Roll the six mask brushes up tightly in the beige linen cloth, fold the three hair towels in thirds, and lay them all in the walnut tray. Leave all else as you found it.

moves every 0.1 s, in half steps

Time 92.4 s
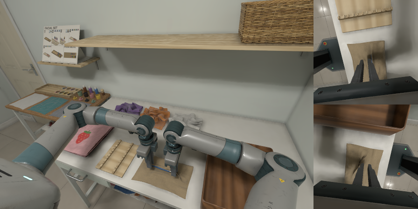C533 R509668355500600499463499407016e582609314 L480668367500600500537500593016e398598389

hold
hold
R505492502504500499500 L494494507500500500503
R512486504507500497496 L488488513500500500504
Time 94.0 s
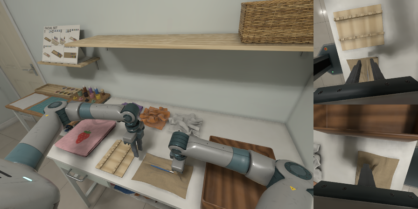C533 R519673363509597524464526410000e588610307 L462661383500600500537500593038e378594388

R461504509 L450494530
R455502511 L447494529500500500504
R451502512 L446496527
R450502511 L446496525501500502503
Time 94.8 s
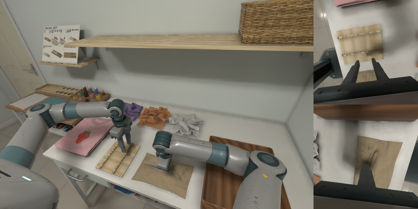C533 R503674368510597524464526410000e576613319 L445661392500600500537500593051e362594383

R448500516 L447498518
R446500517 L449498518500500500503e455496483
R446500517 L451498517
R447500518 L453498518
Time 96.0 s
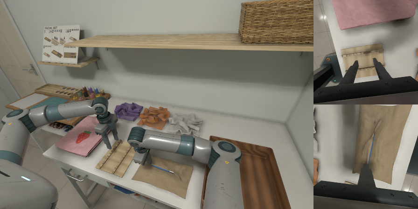C533 R477676378510597524464526410000e551615334 L424661400501600500538500593058e343594375

R453512512e453504518
R453508512e452500519
R452506510 L501498497500500500500
R452504510
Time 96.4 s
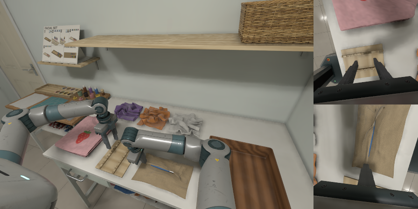C533 R469678380510597524464526410000e544615337 L424661400500600500538500593061e343593375

R453502507
R459500505
R471500503
hold
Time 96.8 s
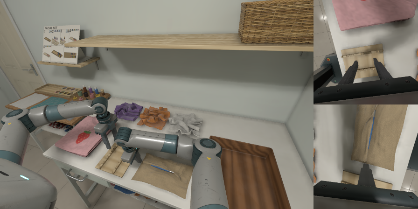C533 R463678381510597524464526410000e537616339 L424661400500600500538500593061e343593375

hold
hold
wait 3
L504498499
R503496497
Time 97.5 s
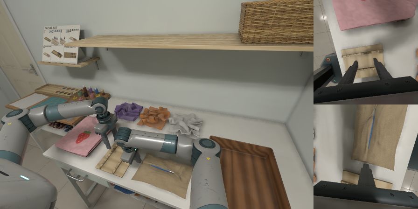C533 R462678381510597524464526410000e537616339 L424661400500600500538500593061e343593375

hold
hold
R501498497
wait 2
R503482497
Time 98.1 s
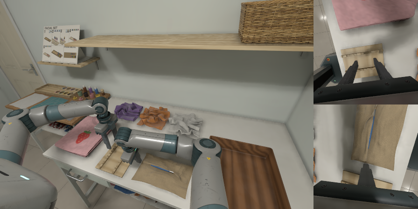C533 R463678381510597524464526410000e537616339 L424661400500600500538500593061e343593375

R507464495498500501500
R518444495
R529438493496500501500
R549442494
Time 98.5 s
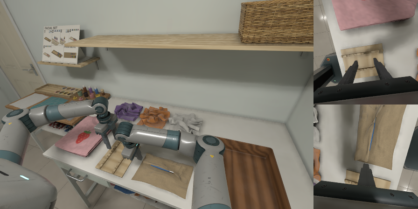C533 R465670381509597523464524410000e539612339 L424661400500600500538500593061e343593375

R568454493496500501500
R586466495496500501500
R595474495496500501500
R598484494494500502500
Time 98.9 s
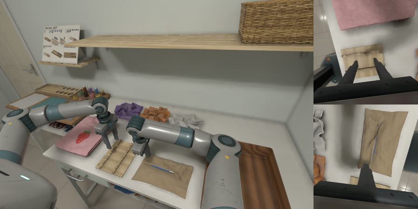C533 R479665380508597521464522410000e550609336 L424661400500600500538500593061e343593375

R598492494
R598502494496500500500
R594508494496500501500
R583518493496500501500
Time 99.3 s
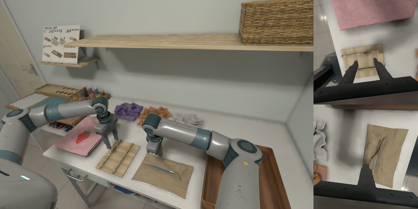C533 R495665379507598518464520409000e563608329 L424661400500600500538500593061e343593375

R569528495496500501500
R547540495
R528544494
R508534486498500501500
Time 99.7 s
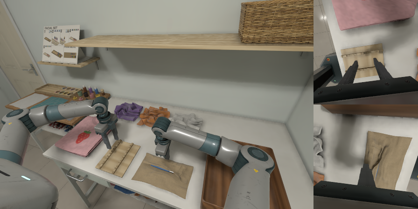C533 R502672379507598517464518409000e570612324 L424661400500600500538500593061e343593375

R497520475e504512494
R490508468e503504497
R487506462
R485506461
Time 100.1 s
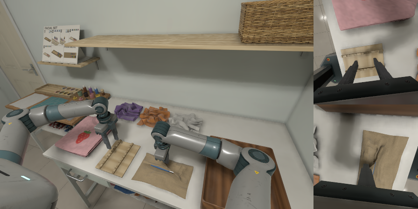C533 R501674374507598516464518409000e571613323 L424661400500600500538500593061e343593375

R484510459
R483512457
R486512458
R486514458
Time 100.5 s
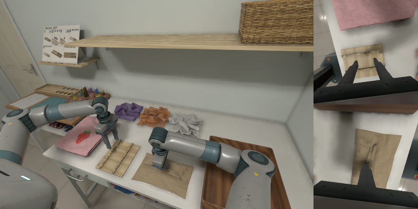C533 R498676368506598516464518409000e571615322 L424661400500600500538500593061e343593375

R487514460
R487518460
R486518463
R486514465
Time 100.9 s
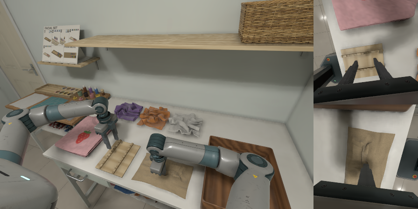C533 R496679362507598516464518409000e571618321 L424661400500600500538500593061e343593375

R489504466
R502482467494502502500
R517460468489500504500
R541442473483500507500
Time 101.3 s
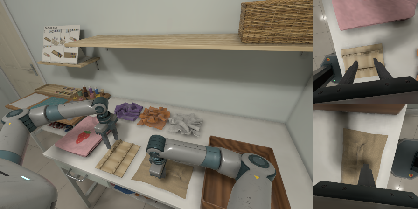C533 R496676357505599513463514408000e571618321 L424661400500600500538500593061e343593375

R559438479479500508500
R568444488479500508500
R569456495481500507500
R549472498487500505500
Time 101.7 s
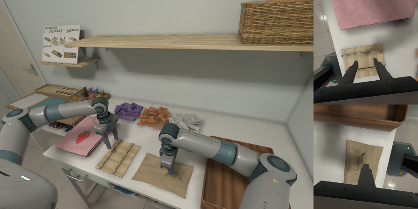C533 R507667355501600502463502407000e580612315 L424661400500600500538500593061e343593375

hold
hold
R501498497
hold
hold
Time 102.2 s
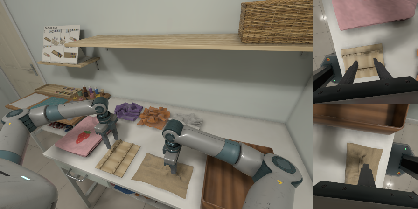C533 R508666355500600500463500407000e581611314 L424661400500600500538500593061e343593375

R503496501 L514496492500500500503
R502492506501500502510 L529496487500500500510
R502488512501500502509 L548496479499500498500
R504486516501500502537 L561496474499500498509
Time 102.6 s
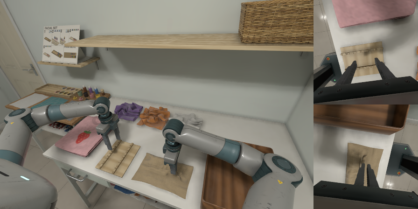C533 R509666356500600500463500407009e581611314 L428661399500600500538500593071e345594377

R503486520501500502500 L574496469e558498529
R505486524501500504540 L584496467499500498511e568496532
R503488529501500504533 L593496464499500496500
R503492531503500503540 L601496461499500496511
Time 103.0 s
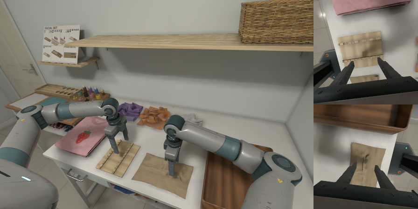C533 R509664360498600500463500407070e581610315 L440660394502600499537500593091e356593381

R500500532503500503535 L606498459499500496500
R499512530503500503520 L610502457499500496511
R499522524501500504500 L612504457498500494500
R500530517501500504500 L612508457498500494505e600510521
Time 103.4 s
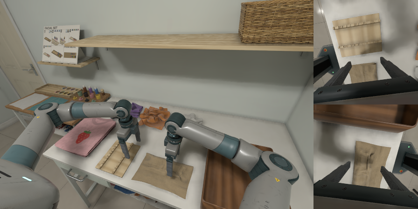C533 R509664365497600501463500407118e580610316 L456660388503600499537500593113e371594386

R500534511501500504500 L607514456e599508517
R498534507503500503500e502520493 L604522458499500496500
R500534504503500503500e502520493 L594532461499500496500
R499532503501500504500e502518493 L584540467
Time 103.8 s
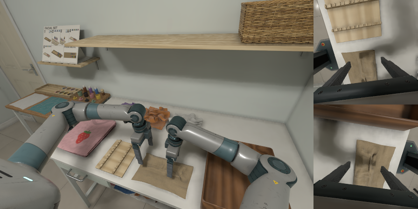C533 R509671367494600502463500407118e580614315 L476664381505600497537501593118e387596389

R498528501501500504500 L565550475500500496500
R498526501 L548554479500500496500
R498520501 L527554487
R499518498501500502500 L514548492499500496500
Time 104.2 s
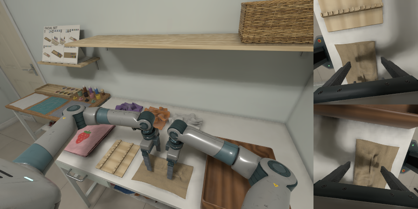C533 R509675368493600503463500407118e580617314 L484672378507600497537500593118e396602389

R499516498 L505538496
R499520498 L501530497
R499522498 L501526497
R499522498 L499522498
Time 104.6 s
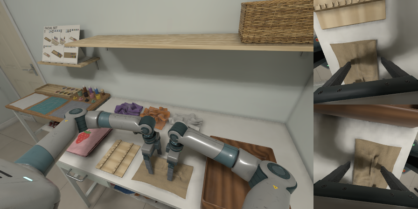C533 R509679368492600503463500407118e580619313 L486679377508600496537500593118e396606388

R499514498 L499516498
hold
hold
hold
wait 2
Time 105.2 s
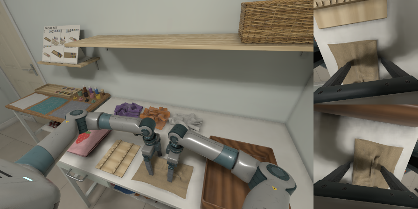C533 R509681368492600503463500407118e580620312 L486681377508600496537500593118e396607388

R497498499
L497498499
hold
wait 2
R501498502500500500496 L501498502500500500497
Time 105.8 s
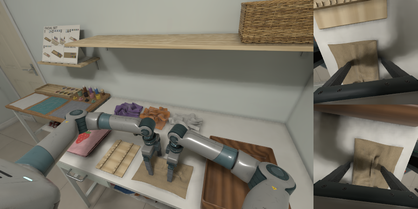C533 R509681368492600503463500407118e580620313 L486681377508600496537500593118e396607388

R502498506 L502498506500500500496
R504498509500500500496 L503498507500500500496
R504498509 L504498509
R504498509502500499496 L504498509502500499496
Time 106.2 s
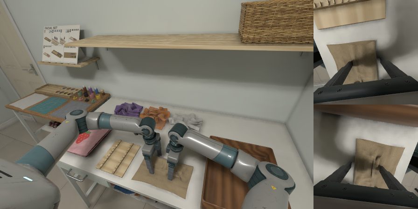C533 R509681369492600503463500407110e580620313 L486681379508600496537501593111e396607388

R504498509 L504498511
R504498511500500500496 L504498511500500500496
R504498511 L504498511500500500500
R504498511500500500496 L504498511500500500496
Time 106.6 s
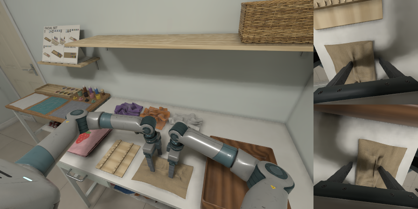C533 R510681371492600503463500407102e579619313 L487681381508600496537500593103e397607388

R504498511 L504498511
R504498509502500499496 L504498509500500500496
R504498509 L504498509
hold
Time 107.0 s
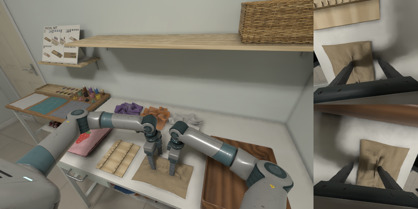C533 R511681373492600503463500407094e579619314 L488681383508600496537500593095e398607388

hold
hold
hold
hold
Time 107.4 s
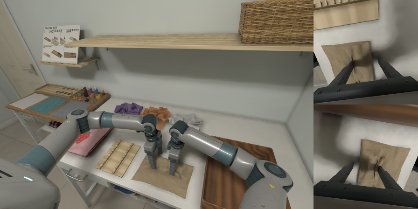C533 R511681374492600503463500407094e579619314 L488681383508600496537500593095e398607388

hold
R500498500500500500496 L500498500500500500496
R501498504 L501498504
R502498506500500500496 L502498506500500500496
R503498507 L502498506
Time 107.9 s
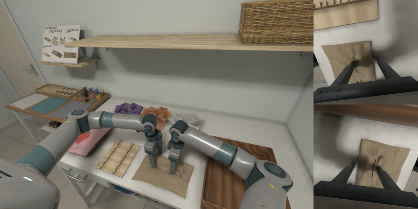C533 R511681374492600503463500407086e579619314 L488681383508600496537501593086e398607388

R503498507500502500496 L502498506502500499496
R503498507 L502498506
R502498506500500500496 L503498507502500499496
R502498506 L503498507500500500500
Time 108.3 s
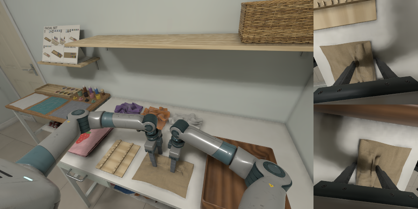C533 R512681376492600503462500407078e578619315 L489681385508600497537500593078e398607388

R502498506500500500496 L503498507500500500496
R503498507 L503498507
R503498507500500500496 L502498506500500500496
R502498506 L504498505
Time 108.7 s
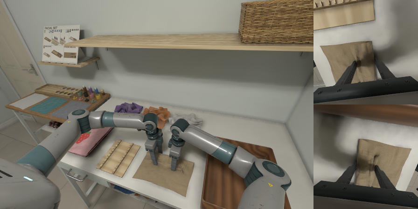C533 R513681377492600503462500407070e578619315 L489681386508600497537500593071e399607388

R501498502500500500497 L503498503500500500497
R500498500
hold
L499498498
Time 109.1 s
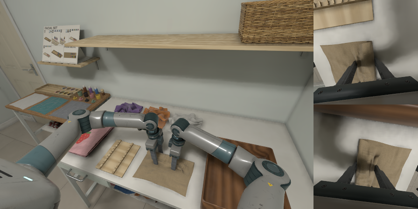C533 R513681377492600503462500407068e578619315 L490681387508600496537500593068e399607388

hold
hold
hold
hold
hold
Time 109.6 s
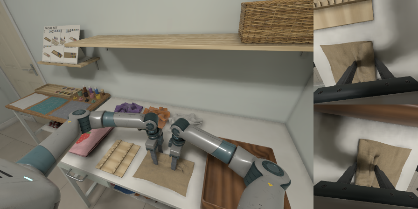C533 R513681377492600503462500407068e578619315 L490681387508600496537500593068e399607388

R500500500502500499496 L500498500500500500496
R501500502 L501498502
R501500504500500500496 L501498504500500500496
R501498504 L501498504
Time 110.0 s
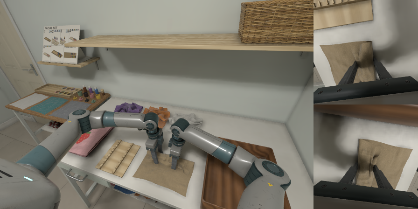C533 R513681378492600503462500407060e578619315 L490681387508600496537500593060e400607388

R501496504500500500496 L502498506500500500496
R502496506 L502498506
R502498506500500500496 L502498506502500499496
R502498506 L501498504
